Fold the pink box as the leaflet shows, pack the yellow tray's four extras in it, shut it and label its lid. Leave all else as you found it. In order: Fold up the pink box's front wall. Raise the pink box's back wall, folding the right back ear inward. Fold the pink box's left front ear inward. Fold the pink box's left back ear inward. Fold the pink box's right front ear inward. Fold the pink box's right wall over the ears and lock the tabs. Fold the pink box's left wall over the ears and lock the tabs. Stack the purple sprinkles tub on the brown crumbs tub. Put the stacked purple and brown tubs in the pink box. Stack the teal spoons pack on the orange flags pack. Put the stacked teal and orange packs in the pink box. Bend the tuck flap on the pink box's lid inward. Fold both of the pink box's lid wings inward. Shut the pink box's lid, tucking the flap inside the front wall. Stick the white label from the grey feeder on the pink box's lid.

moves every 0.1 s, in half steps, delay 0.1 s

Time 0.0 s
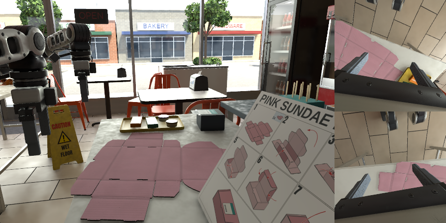C515 R429550371500600500469500595110e420507300 L427541451500600500469500595110e370498494

hold
R500496500 L500496500
R500486500e500488500 L500488500e500488500
R500474500e500474500 L500474500e500474500
R500464500e500464500 L500462500e500464500
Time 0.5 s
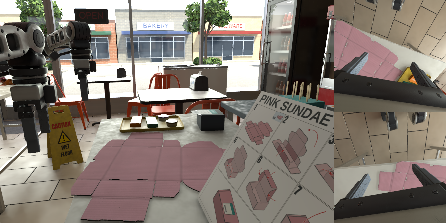C515 R429548371500600500469500595110e420506300 L427539451500600500469500595110e370497494

R500456500e500458500 L500454500e499458498
R500450500e501456502 L500452500e499456498
R500456500e500458500 L500458500e500458500
R500458500e500458500 L500458500e500458500
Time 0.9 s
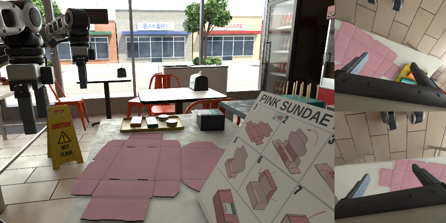C515 R429538371500600500469500595110e420497300 L427528451500600500469500595110e370488494

R500460500e500460500 L500458500e500460500
R500462500e500462500 L500462500e500462500
R500464500e500462500 L500464500e500462500
R500462500e500460500 L500460500e500460500
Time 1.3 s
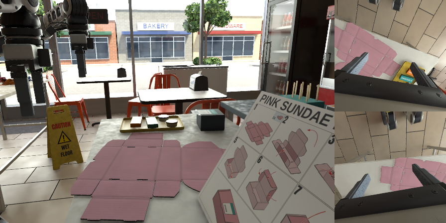C515 R429529371500600500469500595110e420488300 L427520451500600500469500595110e370479494

R500460500e500460500 L500460500e500460500
R500462500e500462500 L500462500e500462500
R500464500e500464500 L500464500e500464500
R500464500e500464500 L500464500e500464500
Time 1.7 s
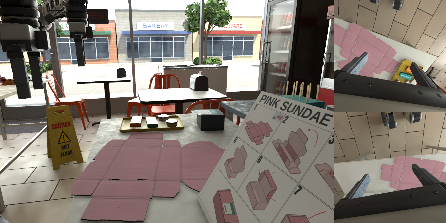C515 R429521371500600500469500595110e420479300 L427511451500600500469500595110e370470494

R500464500e500464500 L500466500e500464500
R500466500e500464500 L500466500e500464500
R500470500e500466500 L500468500e501466502
R500476500e501468498 L500476500e501468504
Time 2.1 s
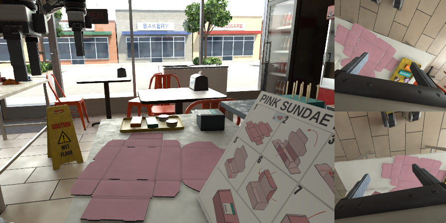C515 R429513371500600500469500595110e420471300 L427503451500600500469500595110e370462494

L500490500
hold
hold
hold
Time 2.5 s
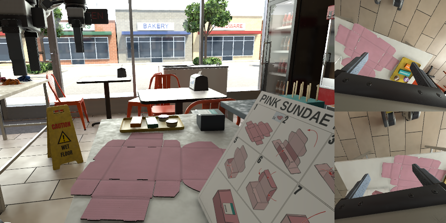C515 R429511371500600500469500595110e420467300 L427501451500600500469500595110e370458494

hold
hold
B506500498
B519500494
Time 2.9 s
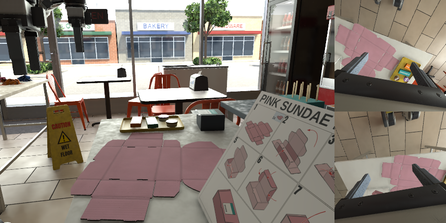C515 R429511371500600500469500595110e420467300 L427501451500600500469500595110e370458494

B534500489
B546499485
B554499483
B557499483
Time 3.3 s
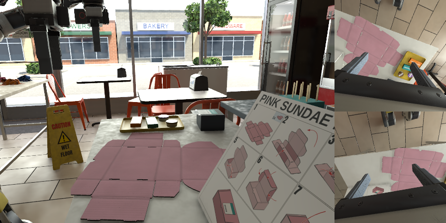C515 R444511372500600500473500596110e430467301 L444501452500600500472500596110e386458497

B554499483
B547499485
B536500488
B521500493
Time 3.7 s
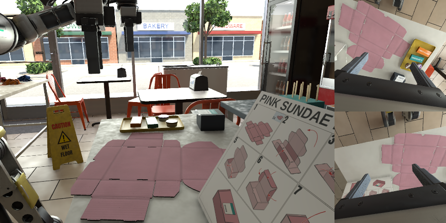C515 R465511373500600500477500597110e448467303 L470501453500600500477500597110e415458501

hold
hold
hold
hold
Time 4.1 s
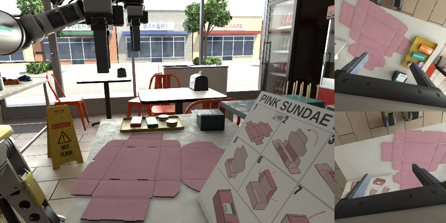C515 R467510373500600500478500598110e452467303 L473501452500600500478500598110e421458501

hold
hold
hold
hold
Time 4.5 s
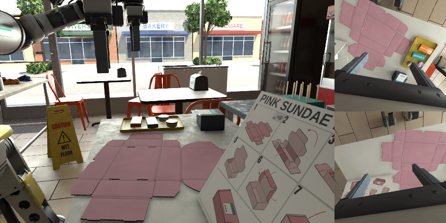C515 R468511373500600500478500598110e452467303 L473501452500600500478500597110e421458501

R497502505502502501500
R489504513506506507500
R481506522512512513500
R471508532517518518500e499504498
R462508543521526525500e499504498
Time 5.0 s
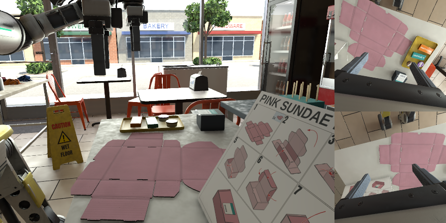C515 R465511376495600505483494598110e452468303 L473501453500600500478500597110e421458501

R454504554523534533500e501508498
R449498563526540543500e503514497
R446486570528548550500e501514496
R448474576529556561500e499512496
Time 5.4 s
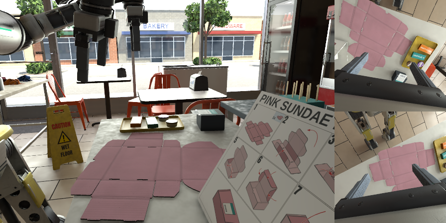C515 R456512387475593526512476596110e453469303 L473501453500600500478500597110e421458501

R453462581525562570500e501516496
R466448582522568581500e501518496
R482438581518572592500e500520494
R506432577513576602500e501522496
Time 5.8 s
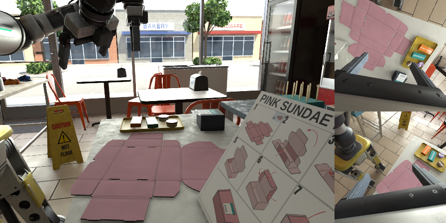C515 R446504405453565559566481573110e453472303 L473501453500600500478500597110e421458501

R533432568507576610500e501524496
R559440559503576619500e501526496
R585458548501576626500e498522492
R606482532500576631500
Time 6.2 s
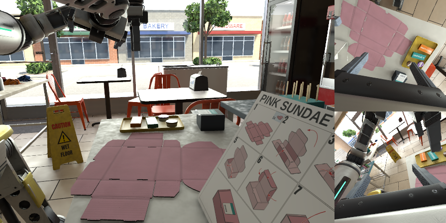C515 R452490420461522589584547526110e453477302 L473501452500600500478500598110e421458501

R618508516498574633500
R620538499498572633500
R615570482496570632500
R601596467495568628500
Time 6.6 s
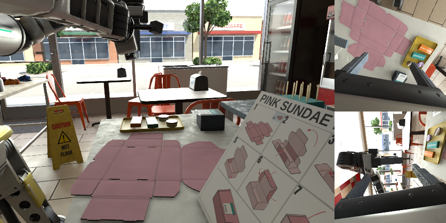C515 R477491424505505600507600495110e453482301 L473501452500600500478500597110e421458501

R581612456495568621500
R556624448495566613500
R534626441492564603500
R513622439490560596500
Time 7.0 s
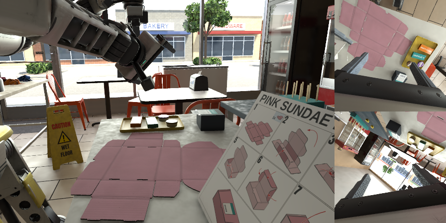C515 R495515415539531587424564511110e452486299 L473501452500600500478500597110e421458501

R492614438490556586500e497510497
R478602442489552573500e497510497
R471586446488546563500e498508499
R469570452487538553500
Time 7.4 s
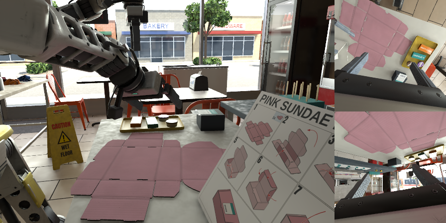C515 R494540402540564565412508546110e451489299 L473501452500600500478500597110e421458501

R469554461489530542500
R474540472490522532500
R481526482493514520500
R489512490496508509500
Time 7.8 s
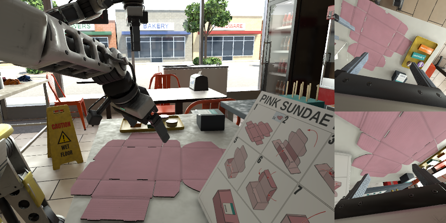C515 R487553393529581550427485567110e451490298 L473501452500600500478500597110e421457501

hold
hold
hold
R503514520490500501497 L479552491501534498494
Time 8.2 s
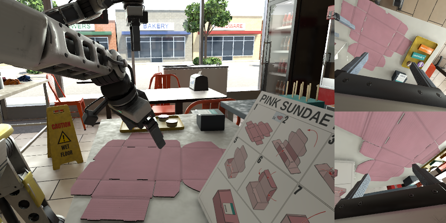C515 R486555391528583548430483569110e451491298 L473501453500600500478500597110e421457501

R503528541482502503493 L457602480505568497487
R501534549478502504500 L451622480505580497500
R502532545478502504497 L453618477505580495494e501550518
R501532543478502504500 L450618474505578495500e503546512
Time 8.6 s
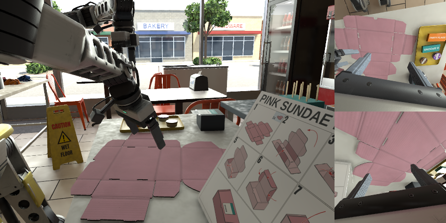C515 R486561400526590536431491572100e459492309 L464522449503600503526497596091e421466506

R500532546478502504497 L450618476505578497494e507546504
R500532548478504504500 L450618476505580497500
R502530545478504504496 L452616476505580497493
R501530543478502504500 L452616476505578495500
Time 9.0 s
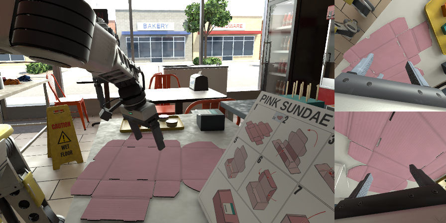C515 R487568410524595520433501574093e466494328 L453549443509600503577491563078e423477507

R499532544478502504497e505508548 L452618476505578495494e517556485
R500530546478502502500e502508595 L450618474505580497500e520558476
R501528543478502502500 L454608475505574497500e518554474
R501516529486502502500 L472566487501544498500
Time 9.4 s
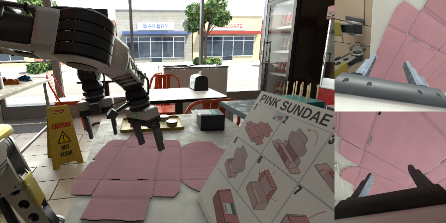C515 R487574420522598503434513574090e468497348 L442575437513599501599487508072e427490503

L491520496499514498500
hold
hold
hold
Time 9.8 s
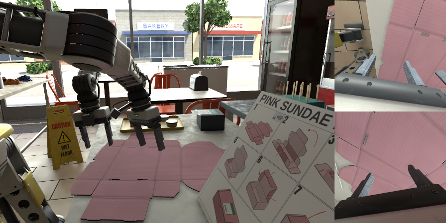C515 R487576422521598499434515574090e467498355 L440580436514599499599486495072e428494501

hold
R500534500 L502508499
R498568501 L500516500
R494572502 L500518500
R492554500 L500516500
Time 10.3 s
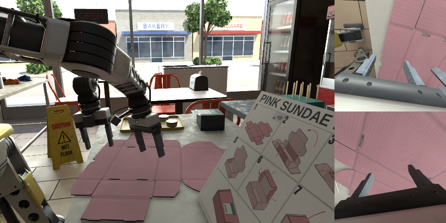C515 R487583422521598499435515574090e466502356 L440582436514599499599486495072e428495501

R496530499 L500510500
hold
hold
hold
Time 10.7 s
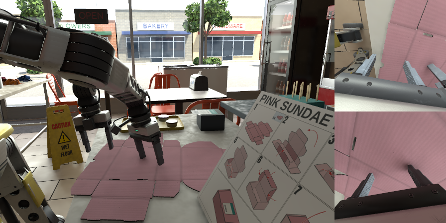C515 R486588422521598501434513574089e465505356 L440584436514599499599486495072e428497501

R493532498 L508522500502500506500
R489538499 L516540500501500512500
R487540497 L527532501
R483540498 L535510501
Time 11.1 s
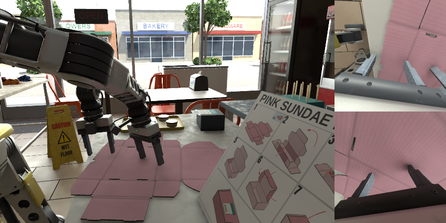C515 R486588422520598502434512574088e465506356 L441588436510600500599490495072e429499499

R477540498 L537502500
R471540500 L533500499
R469540500 L533492499
R469540500 L533484499498500492507
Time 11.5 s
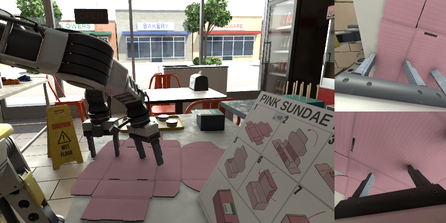C515 R486588422522598502436513575086e465506356 L444590436505600500600495495075e430499497

L533474499499500488500
L535470499498500484500
L537468500497498482500
L539466500497498482500e500476506
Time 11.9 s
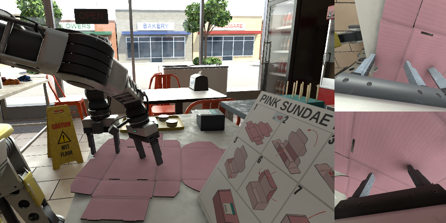C515 R486588422523597502437514576086e465506355 L445586436506600500600494494076e430497498

Re493512520 L543466499499500480500
R471542500 L545468498499500480500
R473542501 L548468500498498478500
R477542500 L542472501497498472490
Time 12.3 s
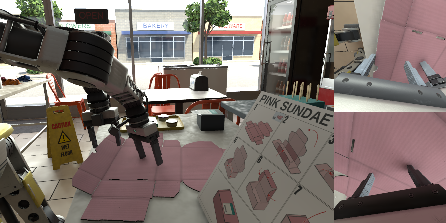C515 R486588422523597502437514576087e466505356 L447579435512599500599488494075e430492499

R484540500 L503488510497498459500
R492538500 L463508518496500447490
R496532499 L446526523496500445500
R498526499 L449532518494500448490
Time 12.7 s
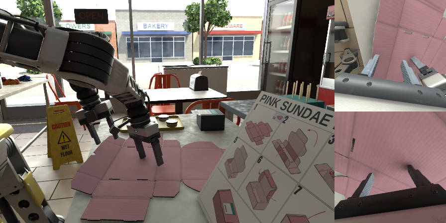C515 R486588422521598502435512575088e466505356 L445577437536593499593464494058e426495503

R498524499 L470534512495500458500
L490532509497500472494e459566509
L508522506498500484500e466542511
L520510505e480516510
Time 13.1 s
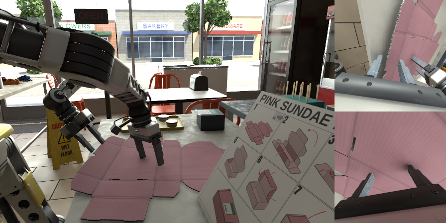C515 R486588422520598501434512574089e466505356 L437584440562578497578438496042e417511506

L530500502e488502507
L534492503e488498509
L532482502e496490507
L529474500500500500474e505482505
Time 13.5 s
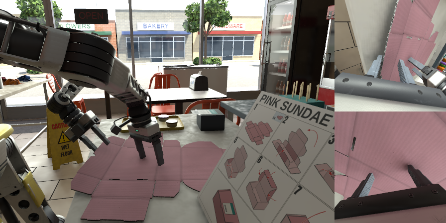C515 R486588422520598501434512574089e466505356 L442584441564577497576436496042e413513509

L525482500e506488500
L516494500499500498478
hold
L506504500500500500492
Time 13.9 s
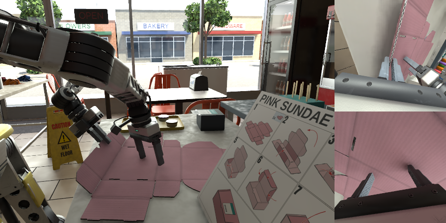C515 R486588422520598501434512574088e466505356 L446580441564577497577436496008e414511509

L504506501
L504506501
hold
L504506501
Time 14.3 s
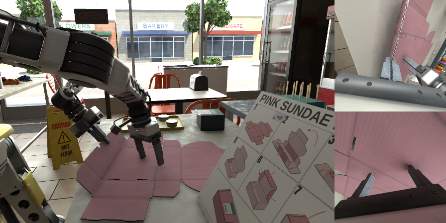C515 R486588422520598501434513574089e466505356 L446581441564576497576435496002e414511509

hold
hold
R501502498
R503482497495498497500 L504506501501500504500
R500476500495492497500 L505502497501496518500
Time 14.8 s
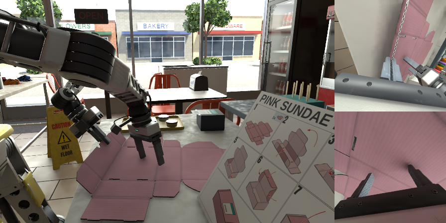C515 R486587422520598500434513574090e466505356 L446581441565576497576435496002e414511509

R496484501498486499500 L501498489502490537500
R492496500499484498500 L500496485502488545500
R492500500499484498500 L497498482500488546500
R490500501500482500500e503488497 L487498474498480538500
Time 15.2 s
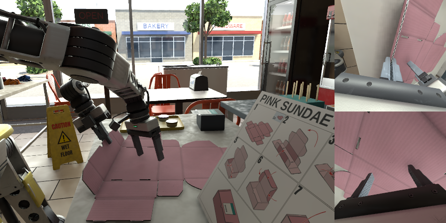C515 R485585422521598501427515567090e466503355 L448579439544590501590456501003e419507507

R490502501500484500500e501492498 L477500467496474530500e532500465
R500512500500492500500 L482504478497482519500
R506524500 L490504492
R501530502
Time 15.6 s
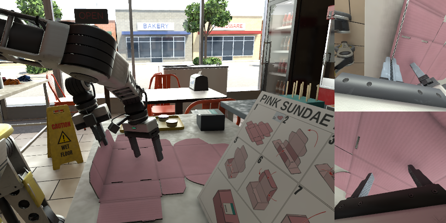C515 R484586422521598503421515560090e467502355 L445578433529596504595471514003e425506500

R494530500
R494526500
R494526500
hold
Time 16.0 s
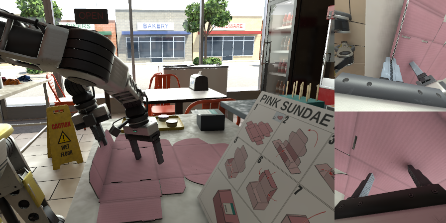C515 R484588422520598504421514560088e466504355 L445578433529596504595471514003e425506500

hold
L513500503499500496519
L528494505501502487525
L537486509503502472500
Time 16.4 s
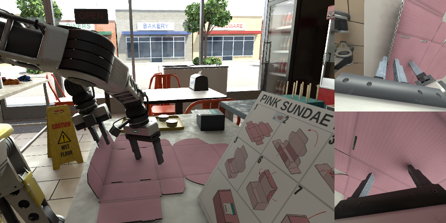C515 R484588422520598505421513560088e466504355 L446578434532595504594468513028e425506500

L539484508506500461500
L546486510507498455500
L553492511507500455500
L556504514504500470500
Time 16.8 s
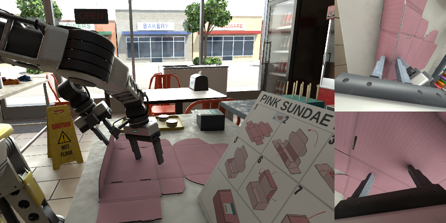C515 R484588422520598505421513560089e466504355 L454575435556582508582443511028e425508500

L554516517e502496499
L546524517
L537524515
L529526515
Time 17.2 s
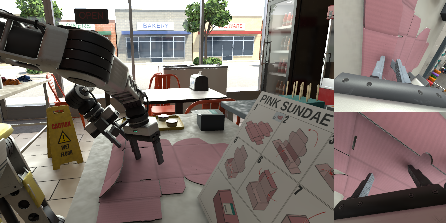C515 R484588422520598505421513560089e466504355 L462578437563577508577437510028e425508499

L529530515
R493526498496498499500 L527530516
L523524515
L511500511
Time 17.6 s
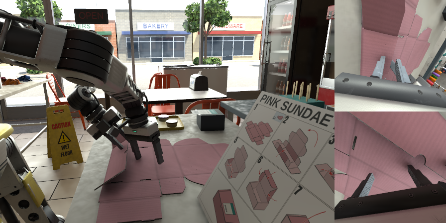C515 R484588422521598505421514560088e466504355 L463580437562578508577437510027e425509499

L497474511
L482454509502498493500
L471446501e502480506
L485450498501500496500
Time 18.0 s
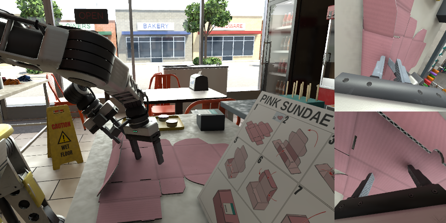C515 R484588422520598505421513560089e466504354 L460573438564577509576436511028e424507501

R497520497 L504460501499494498508
R513490486 L520486507485468506500
R532460473496506499500 L531512506469438517530
R547458452501524504500 L539526498460420521500e506534476
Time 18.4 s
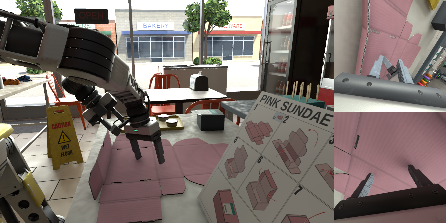C515 R486586420519598504421513560090e466504354 L461567439559579513574440529050e425505501

R545480436507542512500e504486445 L543532484456414522527e511536464
R547494427511552518500e499494442 L547546473456412522500e511546456
R547496429511552518500 L544558470456410522510e506554451
R544498430511550518500 L528562472458410520500e495556458
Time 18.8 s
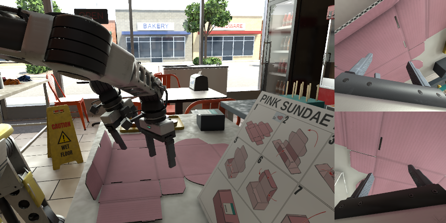C515 R497581406511599505444502583090e467500342 L471576435533593516542470585100e427513494

R541496435510548516500 L514558474460414519500e488550470
R536496443508542514500 L506550482469436515500
R530498451507536512500 L502540491481462507500
R522498465505526509500 L501536498490482503500
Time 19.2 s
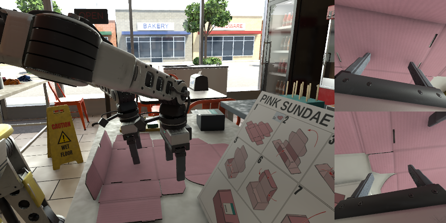C515 R505580393501599510475490596090e466501332 L474588430514599504491498600100e425524487

R513500480502514506500 L501532498
R508502492501506502500 L500530500
hold
hold
